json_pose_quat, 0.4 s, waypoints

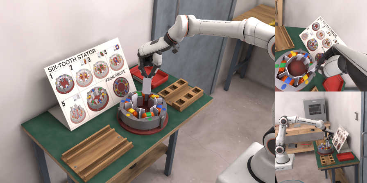R 675 89 182, 0 0 -100, 85 53 0, 0, tips 29 56 177, 30 75 177, 8 57 91, -14 53 84, -30 54 77. Base. Camera -103 924 961, 56 -56 -61, -68 -73 4
{"arm": {"position": [0.675, 0.089, 0.182], "rotation": [0.001, 0.485, 0.874, -0.001], "gripper": 0.000, "thumb": [0.029, 0.056, 0.177], "index": [0.030, 0.075, 0.177], "middle": [0.008, 0.057, 0.091], "ring": [-0.014, 0.053, 0.084], "little": [-0.030, 0.054, 0.077]}, "base": [0.000, 0.000, 0.000]}

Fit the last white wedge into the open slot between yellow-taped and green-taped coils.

{"arm": {"position": [0.675, 0.088, 0.166], "rotation": [-0.009, 0.493, 0.870, 0.002], "thumb": [0.031, 0.067, 0.173], "index": [0.029, 0.065, 0.172], "ring": [-0.014, 0.054, 0.084], "little": [-0.030, 0.054, 0.078]}}
